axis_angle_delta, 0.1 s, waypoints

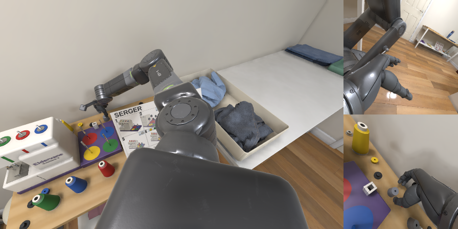R 523 -516 821, 0 0 -100, 89 -45 0, 44, tips 15 17 125, 23 76 125, 6 76 125, -10 40 66, -21 39 60. L -82 334 553, -77 44 -47, 51 86 -3, 96, tips 15 12 123, 21 -106 124, 4 -106 125, -13 -107 122, -28 -104 102. Base. Head -77 49. Camera 13 -78 1432, 14 -64 -75, -98 -22 1

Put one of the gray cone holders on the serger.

right position: 0.0 0.0 0.1; rotation: -0.82 -0.52 -0.23 0.1; gripper: 4.4; thumb: 0.0 0.0 0.0; index: 0.0 -0.1 0.0; middle: 0.0 0.0 0.0; ring: 0.0 0.0 0.0; little: 0.0 0.0 -0.1
left position: -0.1 0.0 0.0; rotation: -0.08 -0.60 0.80 0.7
base: 0.0 0.0 0.0
head: 0.2 -0.1
